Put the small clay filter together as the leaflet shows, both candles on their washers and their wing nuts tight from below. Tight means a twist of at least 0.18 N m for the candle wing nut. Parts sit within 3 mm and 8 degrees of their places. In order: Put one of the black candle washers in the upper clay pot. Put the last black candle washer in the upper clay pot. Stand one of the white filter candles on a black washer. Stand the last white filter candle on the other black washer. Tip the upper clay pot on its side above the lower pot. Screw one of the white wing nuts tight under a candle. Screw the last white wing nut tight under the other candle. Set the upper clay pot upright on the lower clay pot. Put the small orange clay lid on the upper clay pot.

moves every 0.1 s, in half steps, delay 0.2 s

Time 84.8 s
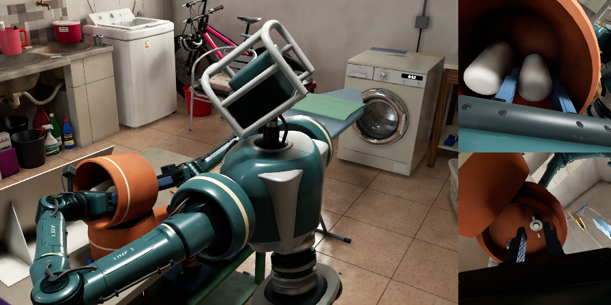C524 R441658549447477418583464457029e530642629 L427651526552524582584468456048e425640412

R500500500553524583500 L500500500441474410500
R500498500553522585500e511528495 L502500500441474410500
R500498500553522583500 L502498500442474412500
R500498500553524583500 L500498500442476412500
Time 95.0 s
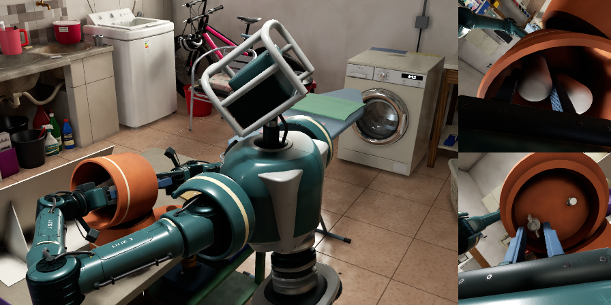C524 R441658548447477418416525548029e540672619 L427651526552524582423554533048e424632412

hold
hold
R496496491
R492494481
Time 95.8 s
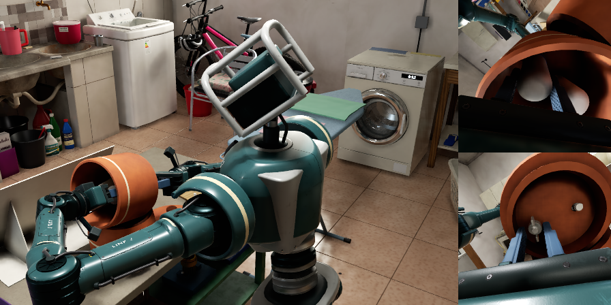C524 R439656545447477418415524548029e536672618 L427651526553524582424556533048e424632412

R500500500
hold
hold
R502500500497500497500 L500498500506502507500
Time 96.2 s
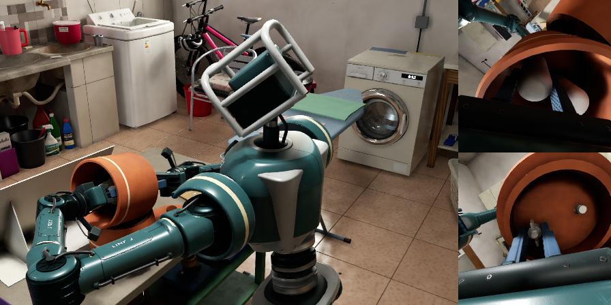C524 R438656543447477418415524548022e536673618 L427651526553524582424556533048e424632412

R502500500487494478500 L500498500527510537500
R502500500475488460500 L500498500548520571500
R502500500469486452500 L500498500561524589500
R502502500468486450500e493474516 L500500500561526591500e502504498
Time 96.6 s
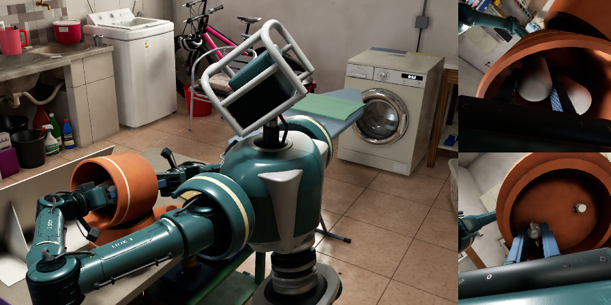C524 R438656544447477418417535544022e535671619 L427651526553523582417536543048e424633412

R502502498468486448500 L500498498561526591500
R502502498468486448500 L500498498561526593500
R502502498470486447500 L502498500563524593500
R502502500470486447500 L502498500563524593500
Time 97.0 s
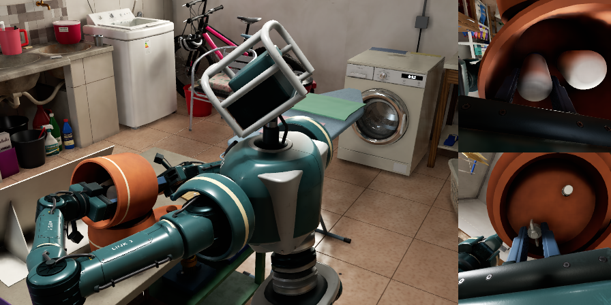C524 R438656543447476419430567525022e534668621 L427651526553523581425468558048e424634412

R502502500468486448500 L502498500563526593500
R502502500468486450500 L502498500561526591500
R502502498470486447500 L502498500563526591500e502504498
R502502498470486449500 L500498498563526591500
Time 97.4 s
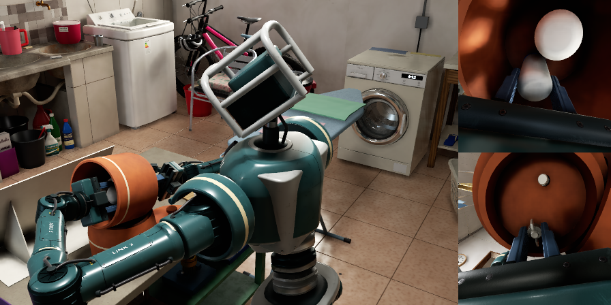C524 R438656543447476419464593496022e533663623 L427651526553524581489407534048e425637412

R502502498468484448500 L500498500563526593500
R502502500470484449500 L500498500561524591500
R502502500470486449500 L500498500563526591500
R502502498470486447500e492470508 L500498500563526593500
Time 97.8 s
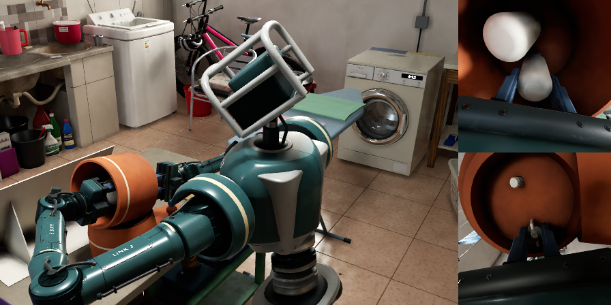C524 R438656543447476419501596471022e531659624 L427651526553523582555417488048e425639412

R502502498470484447500 L500498500561526591500
R502502500470484449500 L500498500561524591500
R502502500470484449500 L500500500563526591500e502506498
R502502500470484449500 L500498500563526593500
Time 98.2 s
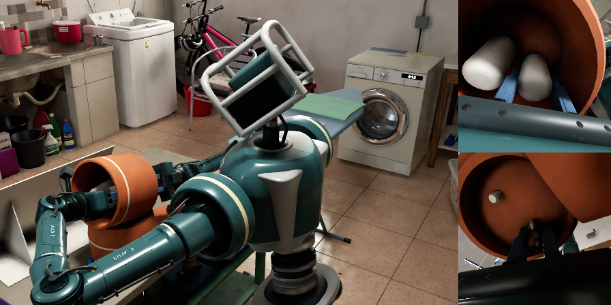C524 R438656543447476419538579452022e530654626 L427651526553524582585483450048e425641412

R502502500468486450500 L498498500563526593500
R502502500468486450500 L498498500561526591500
R502502500470484449500 L498498500561526593500
R502502500471484453500e486470503 L498498500558524586500
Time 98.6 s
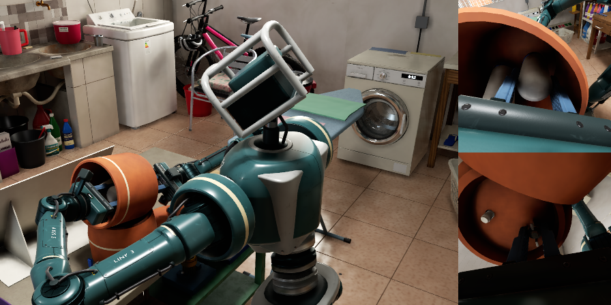C524 R438656543446476419567546442022e528651626 L427651526553523582559560445048e425644413

R502502500483490471500 L498498500538514553500
hold
R502502500500498498500 L498498500503500503500
hold
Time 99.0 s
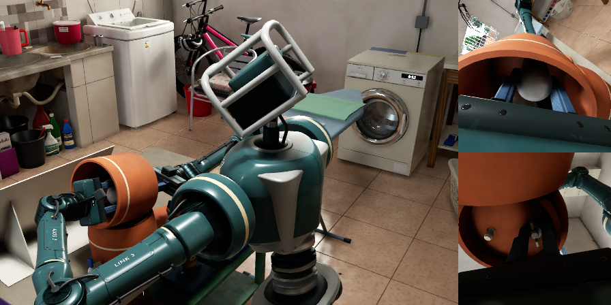C524 R438656543447476419580516442022e527647627 L427651526553524582513593465048e426646413

hold
R502502500480488464500
R502502500455478426500
R502502500443474408500
